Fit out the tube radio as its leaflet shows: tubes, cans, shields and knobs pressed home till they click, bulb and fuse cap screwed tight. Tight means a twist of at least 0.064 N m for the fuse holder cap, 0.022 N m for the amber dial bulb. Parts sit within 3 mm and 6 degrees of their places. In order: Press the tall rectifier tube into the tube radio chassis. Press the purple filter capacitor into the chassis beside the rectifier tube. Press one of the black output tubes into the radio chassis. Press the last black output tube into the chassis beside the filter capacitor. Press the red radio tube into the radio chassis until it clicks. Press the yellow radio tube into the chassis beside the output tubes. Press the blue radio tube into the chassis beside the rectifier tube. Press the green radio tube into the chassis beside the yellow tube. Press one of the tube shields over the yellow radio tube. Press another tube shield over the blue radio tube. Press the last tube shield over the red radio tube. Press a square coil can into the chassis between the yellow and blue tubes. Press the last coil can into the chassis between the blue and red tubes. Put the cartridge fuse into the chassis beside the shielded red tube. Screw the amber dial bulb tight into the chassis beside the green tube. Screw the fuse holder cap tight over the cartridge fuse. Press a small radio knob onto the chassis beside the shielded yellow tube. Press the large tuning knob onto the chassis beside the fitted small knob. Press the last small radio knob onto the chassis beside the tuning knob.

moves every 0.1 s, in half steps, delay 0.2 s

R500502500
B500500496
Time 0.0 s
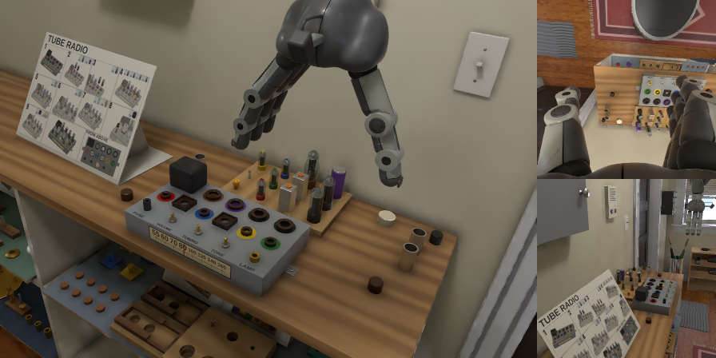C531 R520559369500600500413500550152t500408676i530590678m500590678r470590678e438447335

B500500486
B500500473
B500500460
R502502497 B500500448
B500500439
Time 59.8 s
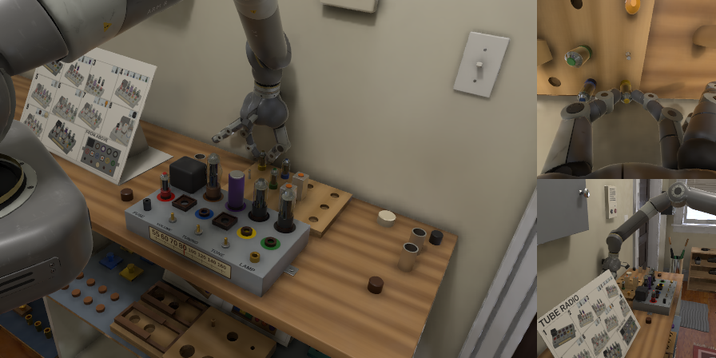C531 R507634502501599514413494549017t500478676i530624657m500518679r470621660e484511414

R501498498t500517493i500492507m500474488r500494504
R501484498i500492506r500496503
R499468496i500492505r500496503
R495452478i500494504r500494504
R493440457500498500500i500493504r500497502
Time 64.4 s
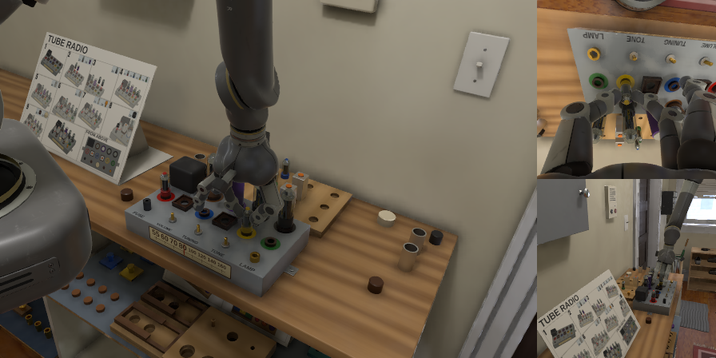C531 R500626424504599516413496549014t500481674i530594676m500518677r470594676e483468378

R499512498
R499504498
R499500498
R499494498
R499494498
hold
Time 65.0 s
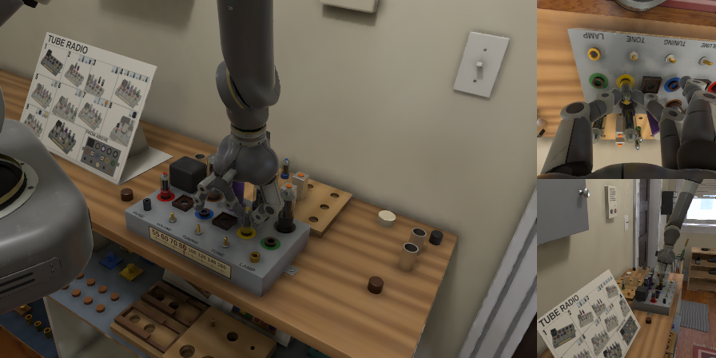C531 R500625424503599515413495549014t500480675i530594676m500517678r470594676e483468377

hold
R501498498t500508497m500486495
R500502500t500501500m500499500
Rt500498500m500501500
Rt500497500m500503500
Rt500496499m500503499
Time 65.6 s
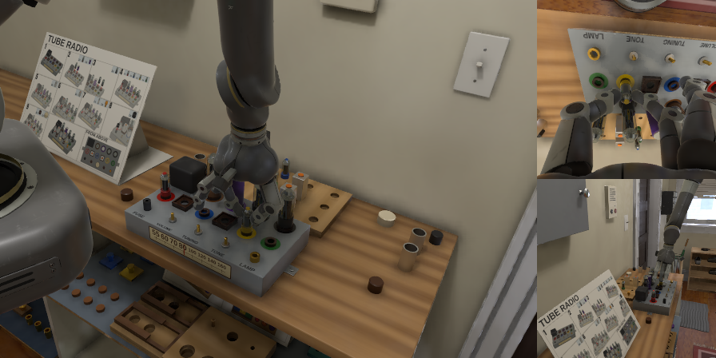C531 R500625424503599515413495549018t500478676i530594676m500519679r470594676e483468377

R500500500t500494500i500509496m500506500r500509496
R500486500t500495500i500519490r500519490
R500470500t500497500i500520489m500504500r500520489
R501456504t500499501i500517489r500518488
R505446512500498500500i500512490r500513490
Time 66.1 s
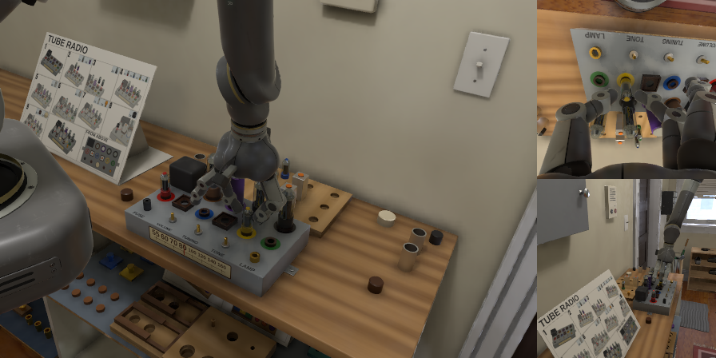C531 R499621424503599515413495549029t500473675i530610669m500525678r470610669e482465374

R514444535502496501500i500509492r500510492
R522448559502494499500i500507494
R529460580502496499500r500503497
R530474592504498499500r500501499
R531490597504498499500
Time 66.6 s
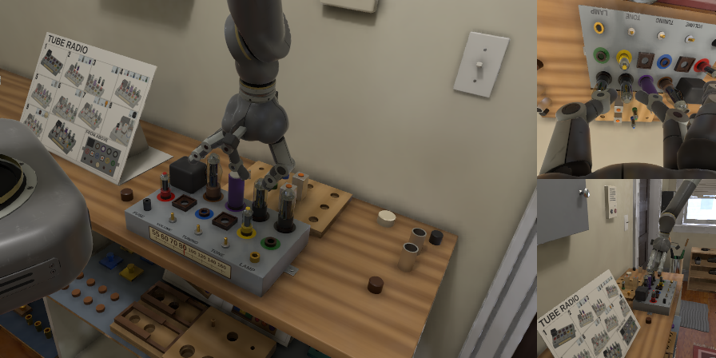C531 R504606436504599517411496546030t500472676i530624657m500525678r470624658e480461369

R531502597504498499500
R531514597505498497500
R531520597505496497500
R529526596505496497500
R530530592507496498500
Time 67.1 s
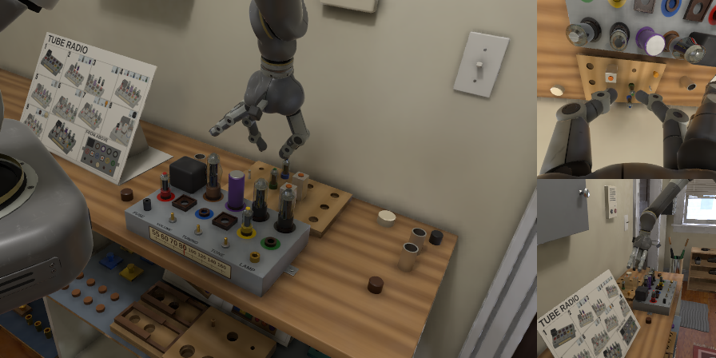C531 R513608466504598520410495543030t500472676i530625657m500525678r470625657e486473382

R530534592507496496500
R529538588507496496500
R524546576
R521550561505498497500
R514546535
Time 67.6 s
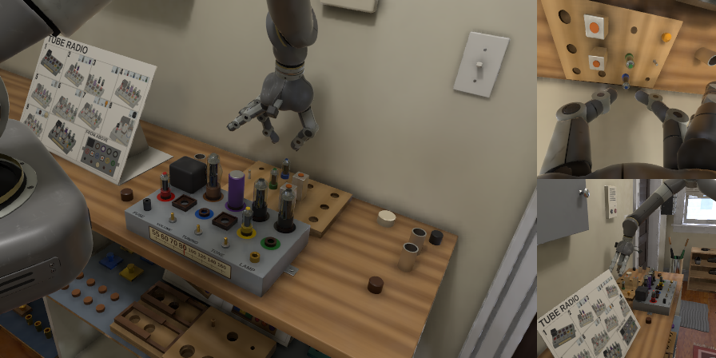C531 R520616488505597524409495540030t500472676i530625657m500525678r470625657e491492397

R505536512502498499500
R499522502
hold
R500504500
hold
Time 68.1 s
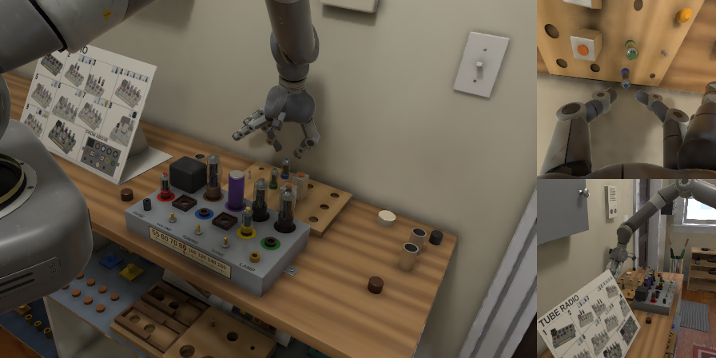C531 R521624493505597525408495539030t500472676i530625657m500525678r470625657e493499401

hold
R502514501
R501526502
R499536502
R500538500
R500534500
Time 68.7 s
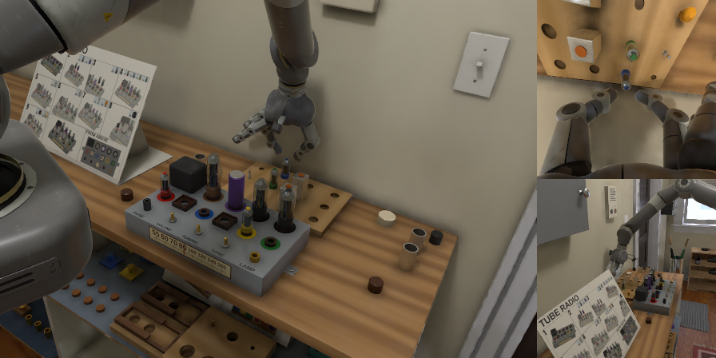C531 R522628493505597525408495539030t500472676i530625657m500525678r470625657e493503402

R502528501
R501518498
hold
hold
R500502500
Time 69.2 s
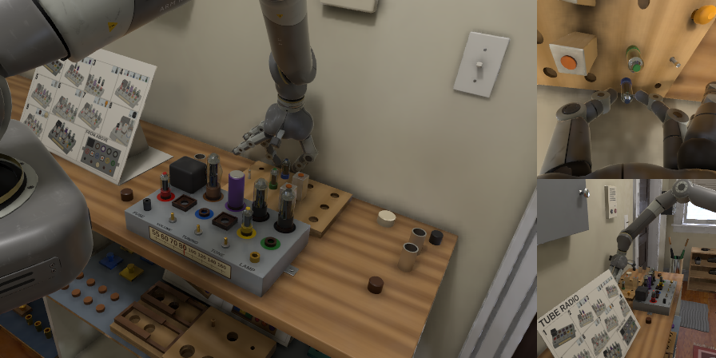C531 R522635493505597525408495539030t500472676i530625657m500525678r470625657e494506404

Rt500505500m500496500
Rt500506500m500495500
hold
Rt500506500m500495500
Rt500506500m500495500
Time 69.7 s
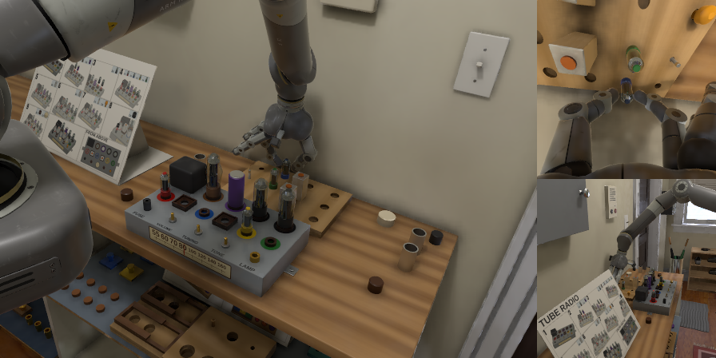C531 R522635493505597525408495539021t500477676i530625657m500521678r470625657e494506404

Rt500506500m500495500
Rt500504498m500495498r500499501
Rt500509496i500495504m500485494r500495504
Rt500515493i500493506m500475489r500493506
Rt500516493i500493506m500474488r500493506
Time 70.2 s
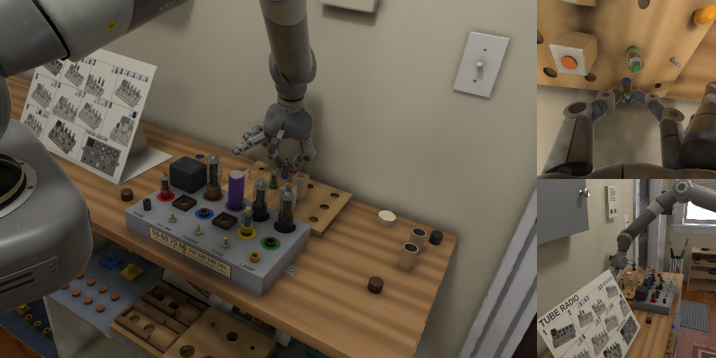C531 R522635493505597525408495539015t500481676i530622659m500519678r470622659e494506404

R500498500t500517493i500492506m500473488r500492506
R500486500i500492506r500492506
R497470497i500492506r500492506
R489450487500498500500i500492505r500492505
R480438474500494500500i500492505r500492505
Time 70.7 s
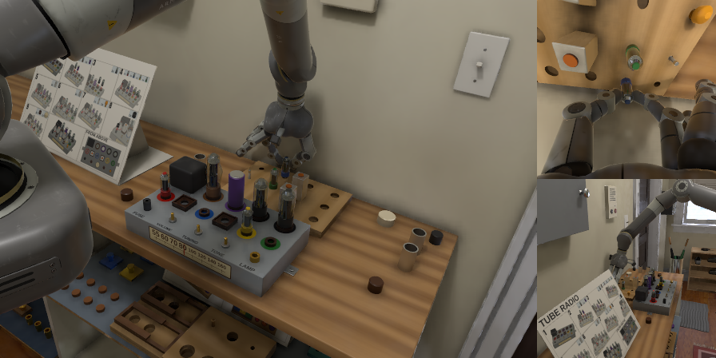C531 R522631493505597526408495539014t500481676i530612667m500518678r470612667e494504403

R469434459500490500500i500492505r500493504
R458434446499488502500i500492505r500493504
R452440438499488502500
R450446431498486501500i500497502r500495503
R448452431498486501500
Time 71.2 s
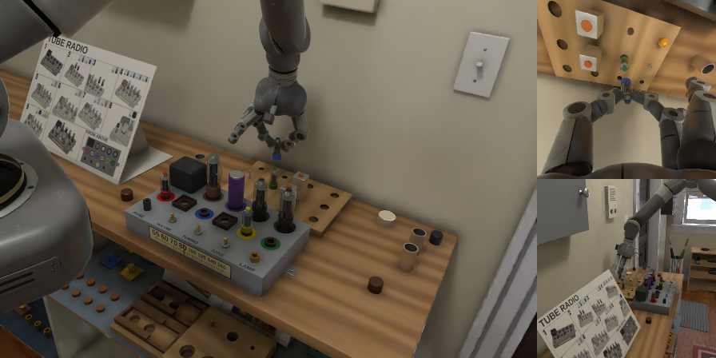C531 R512613481503596527405495531014t500481676i530601674m500518678r470602673e490483390

R448454429498486501500e469430442
R447458424498484501500i500501499
R445462424498484501500
R446472422498484501500
R443482423498480501500i500498500
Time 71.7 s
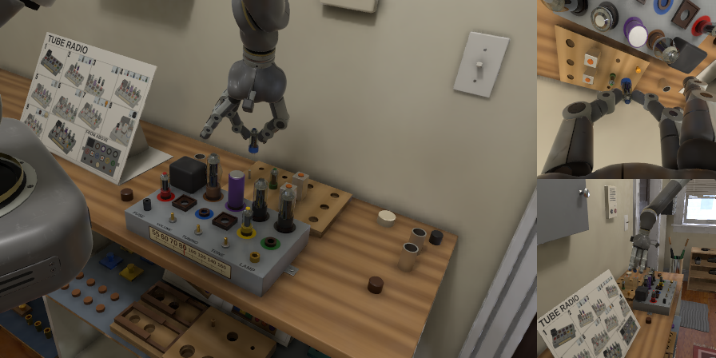C531 R498600461500597526402496517014t500481676i530600674m500518678r470599675e482465374

R439502426498478501500
R439524434499480504500i500496501
R446550447499480502500i500496502
R457572458499480502500
R470580472501484502500
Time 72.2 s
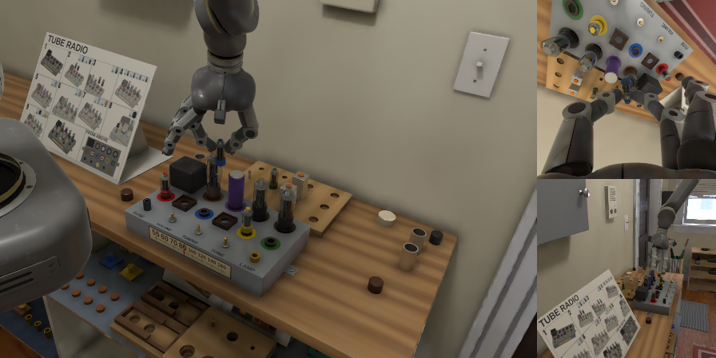C531 R482603442495597525400495498014t500481676i530597675m500518678r470599675e478459365

R484576483501488502500
R492560492500494500500
R497542497
R498522499
R500508500
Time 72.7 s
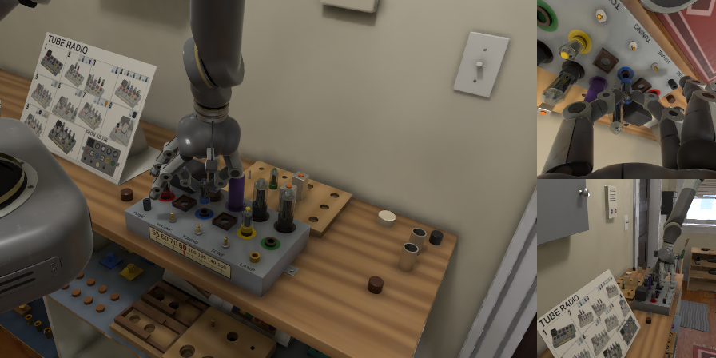C531 R477620437492596525401494488014t500481676i530595676m500518678r470599675e484467375

hold
hold
hold
R502508501502498501500
R504514501503498503500
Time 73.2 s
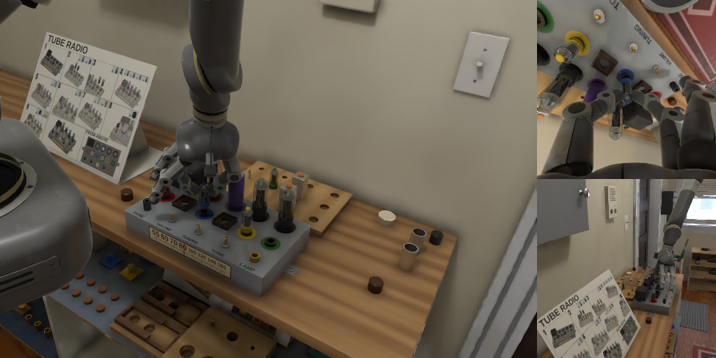C531 R477621437492597525401495489014t500481676i530595676m500518678r470599675e484467376

R502512501
R499510502
R498508501
R500508500
R501510498
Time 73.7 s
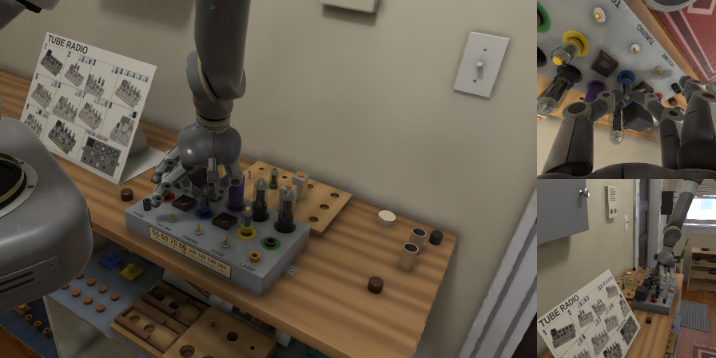C531 R478623438490596526401493488014t500481676i530595676m500518678r470599675e486470376

R500510500
R498508499
hold
hold
R500502500
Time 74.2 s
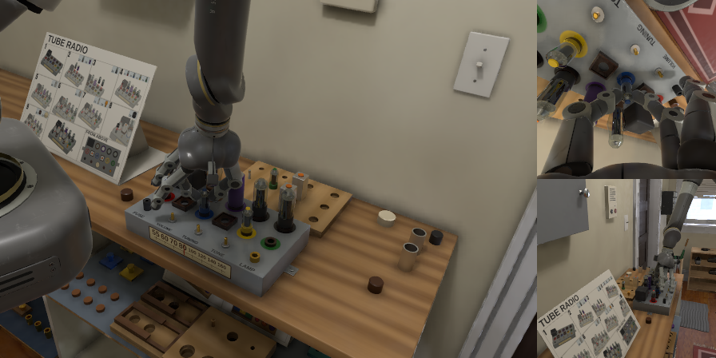C531 R478625438490596526401493488014t500481676i530595676m500518678r470599675e487470378

R500504500
R500510500
R500516500
R500520500
R500524500
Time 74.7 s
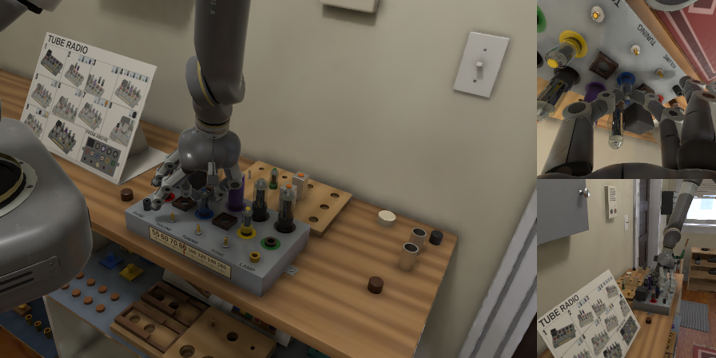C531 R478625438490596527401494487014t500482675i530595676m500519677r470599675e487471378

R500522500
hold
R501514498
R499506498
R499498496
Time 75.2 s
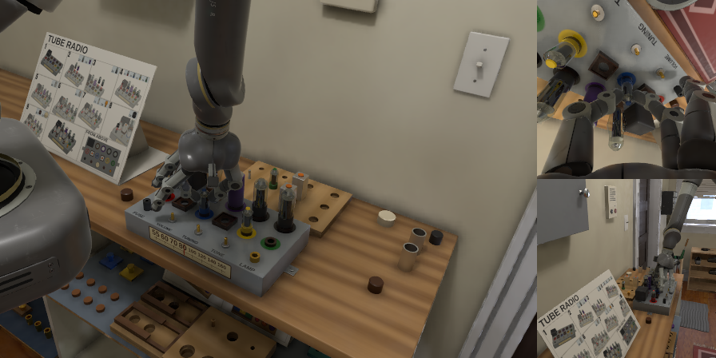C531 R478626438490596527401494487013t500483675i530595676m500519677r470599675e487471378

R501494496
hold
R501496496
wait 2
R501500498t500509497m500486495
R500502500t500501500m500499500
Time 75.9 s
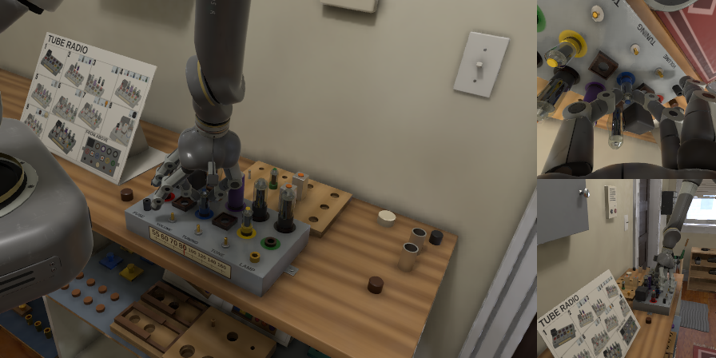C531 R478625438490596526401493488014t500481676i530595676m500519678r470599675e487471378

Rt500498500m500501500
Rt500497500m500503500
Rt500496499m500503499
R500500500t500493499i500509496m500506499r500507496
R500486500t500494500i500517491r500515491
R500470500i500519489m500503500r500515490
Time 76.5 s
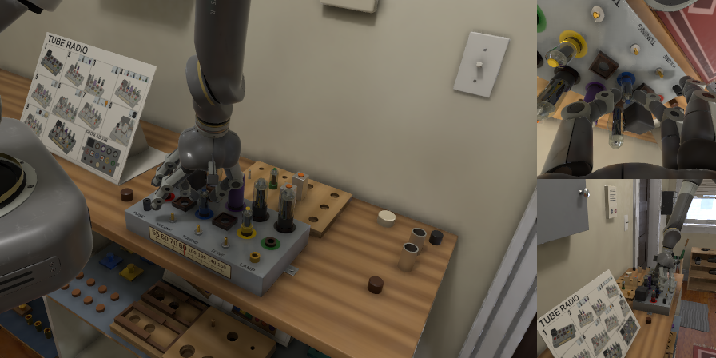C531 R478625438490596526401493488023t500477675i530596676m500523678r470599675e487470378

R502456501500502500500i500516490r500514490
R509446504498502499500i500513490m500499500r500511491
R526440519494502500500t500499500i500511491r500511491
R545440534492504500500
R561450551490506499500
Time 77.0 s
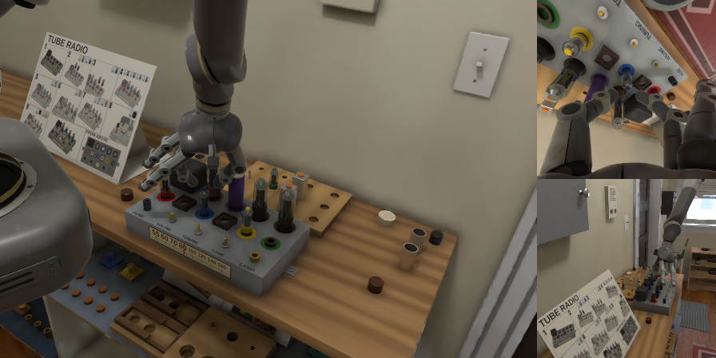C531 R479613439491596525401494489030t500473676i530618662m500526678r470618662e485464367

R568466565487506501500i500502498
R565488577485506500500r500501499
R561506582486506498500
R556520585488506497500
R552530586488504497500
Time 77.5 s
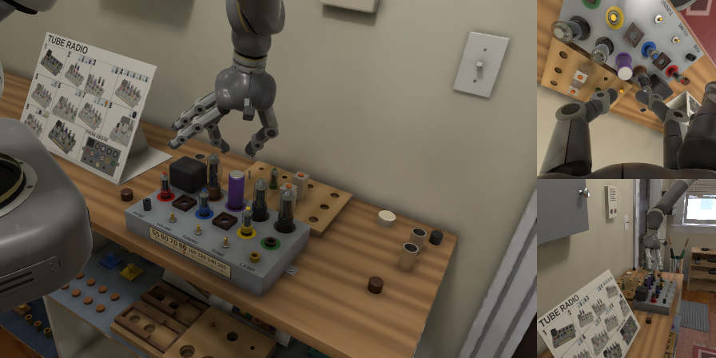C531 R496603455492599514400493495030t500472676i530624657m500526678r470624657e490472375

R552544580488500497500
R551556573488494497500
R545562557490490497500
R535564540493488496500
R521554522497492495500
